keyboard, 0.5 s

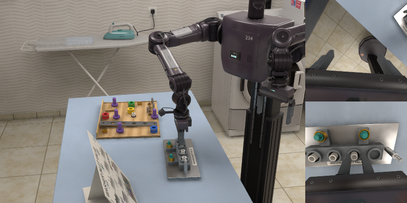R 112 922 1584, 0 100 0, -8 0 100, 26. L 432 665 1315, 0 100 0, -67 0 74, 110. Base. Camera 1861, -1 42 91, 100 2 0

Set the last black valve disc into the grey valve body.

R> a52 r9 w88 e8 z4 L> w1
